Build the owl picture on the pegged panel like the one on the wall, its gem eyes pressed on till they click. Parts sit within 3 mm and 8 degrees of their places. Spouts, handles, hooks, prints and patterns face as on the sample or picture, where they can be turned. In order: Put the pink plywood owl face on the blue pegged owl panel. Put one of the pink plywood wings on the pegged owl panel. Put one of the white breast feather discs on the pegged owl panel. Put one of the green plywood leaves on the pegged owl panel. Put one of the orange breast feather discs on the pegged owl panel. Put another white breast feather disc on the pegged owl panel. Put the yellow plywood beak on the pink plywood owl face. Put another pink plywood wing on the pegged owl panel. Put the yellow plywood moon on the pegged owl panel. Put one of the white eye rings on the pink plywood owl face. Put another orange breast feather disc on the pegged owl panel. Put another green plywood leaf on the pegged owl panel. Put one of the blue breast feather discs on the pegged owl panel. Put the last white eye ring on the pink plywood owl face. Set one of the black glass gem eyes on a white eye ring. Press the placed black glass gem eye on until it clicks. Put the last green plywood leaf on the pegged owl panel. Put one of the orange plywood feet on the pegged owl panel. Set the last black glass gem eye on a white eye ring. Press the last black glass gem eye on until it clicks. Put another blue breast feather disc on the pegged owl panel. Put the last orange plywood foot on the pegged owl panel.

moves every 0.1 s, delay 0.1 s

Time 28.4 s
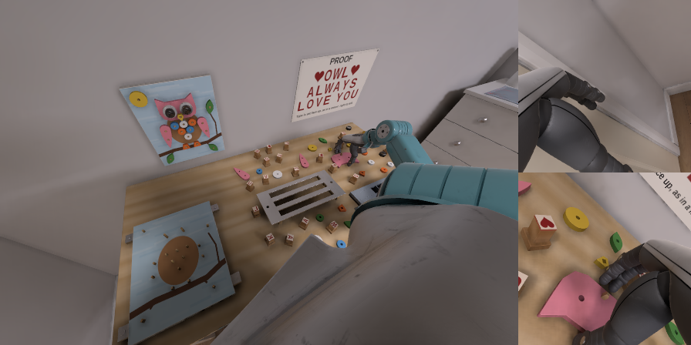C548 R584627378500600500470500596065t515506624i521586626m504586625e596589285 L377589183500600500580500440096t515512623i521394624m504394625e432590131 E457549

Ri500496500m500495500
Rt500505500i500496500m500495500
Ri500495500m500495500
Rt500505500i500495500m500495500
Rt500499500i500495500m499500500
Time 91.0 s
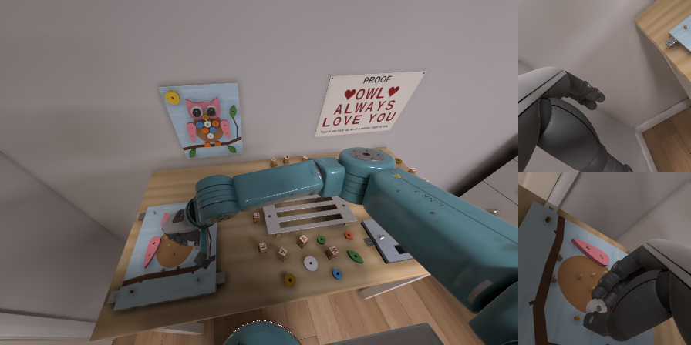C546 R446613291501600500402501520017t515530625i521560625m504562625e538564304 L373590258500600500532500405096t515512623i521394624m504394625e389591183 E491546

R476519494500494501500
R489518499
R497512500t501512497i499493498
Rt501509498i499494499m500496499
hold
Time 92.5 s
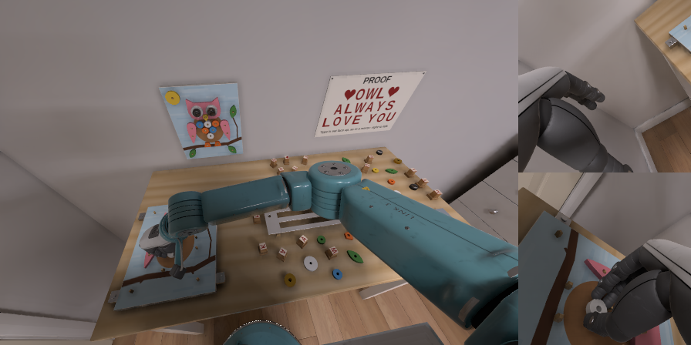C546 R437622288500600500401500513017t515530624i521561626m504562626e532569300 L373590258500600500532500405096t515512623i521394624m504394625e389591183 E491546

R500507500e501512495
R500505500
hold
hold
Rt500505499i500497499m500498499
R500500500t500501500i500499500m500499500
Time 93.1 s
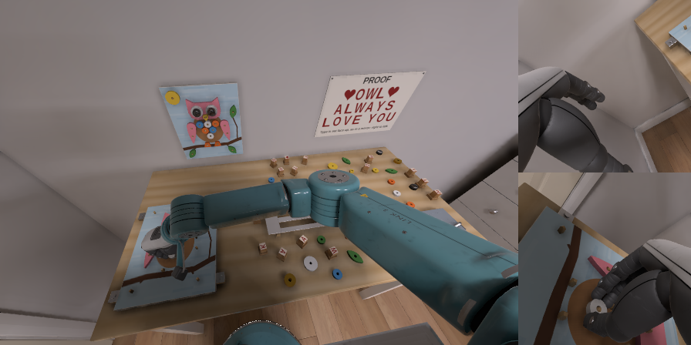C546 R437624288500600500401500512017t515529624i521560626m504562626e532573299 L373590258500600500532500405096t515512623i521394624m504394625e389591183 E491546

R500499500t500499500i500501500m500501500
R500497500t500499500i500502500m500502500
R500493500t500498500i500503500m500503500
R500491500t500497500i500503500m500503500
R500494500t500496500i500506500m500504500
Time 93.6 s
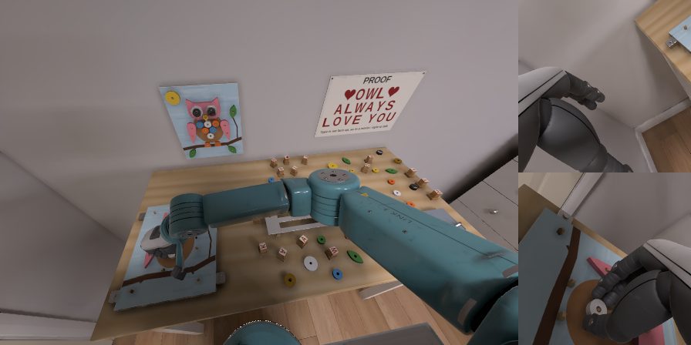C546 R437622288500600500401500512022t514527625i521563626m504564626e532572299 L373590258500600500532500405096t515512623i521394624m504394625e389591183 E491546

R500498500t501499500
hold
hold
R500492500t500499500m501502500
R503483501500501500500t500498500i500502500m501503500
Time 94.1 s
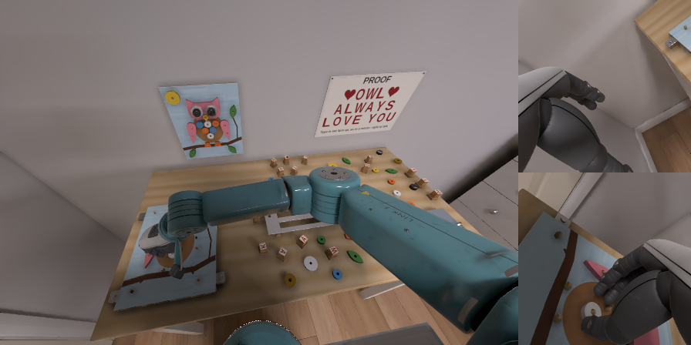C546 R437621288500600500401500512028t515525625i521568626m504568626e532572299 L373590258500600500532500405096t515512623i521394624m504394625e389591183 E491546

R516479507500504500500
R531480514500508500500
R545487519499512500500
R554495523499515500500
R558500524500516499500e555500504
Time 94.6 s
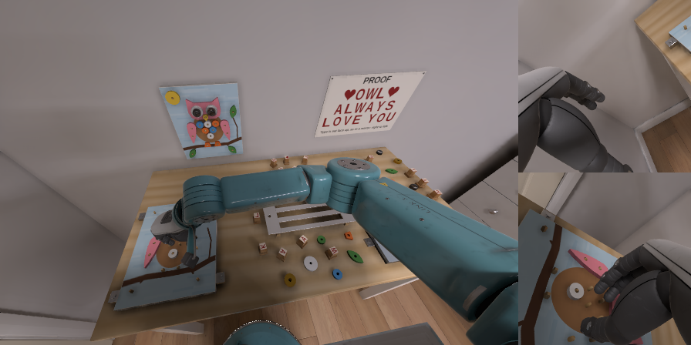C546 R448612293499600500403499523032t515523625i521570626m505571626e543569303 L373590258500600500532500405096t515512623i521394624m504394625e389591183 E491546

R558501525500516499500e555497500
R558500525500516499500e555497496
R558500525500516500500e555497491
R558500525500516500500
R558500525500516499500
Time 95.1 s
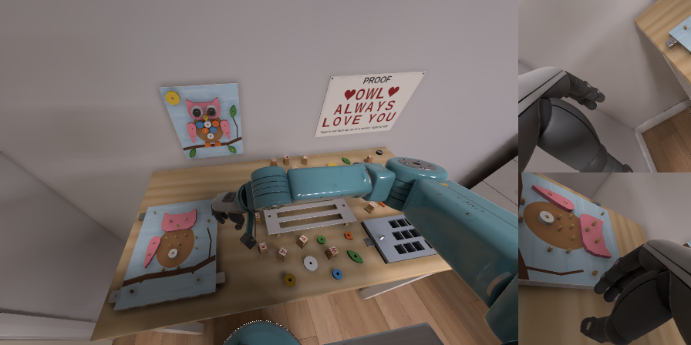C546 R479612306499600500414499551032t515523625i521570626m505571626e573569302 L373590258500600500532500405096t515512623i521394624m504394625e389591183 E491546

R558501525500515499500
R557501524499515499500
R557500525500516500500e544487476
R558500525500516500500e541485474
R558500525500516499500e537485473
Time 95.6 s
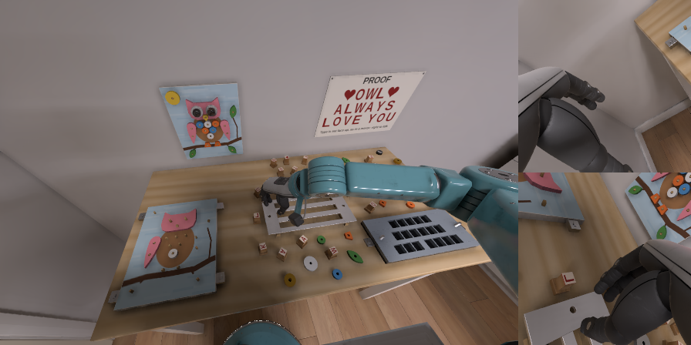C546 R510612319500600500432500573032t515523625i521570626m505571626e599564291 L373590258500600500532500405096t515512623i521394624m504394625e389591183 E491546

R558500525500516499500
R558500525500516500500
R558500525500516500500
R558500525500516500500
R558500525500516499500
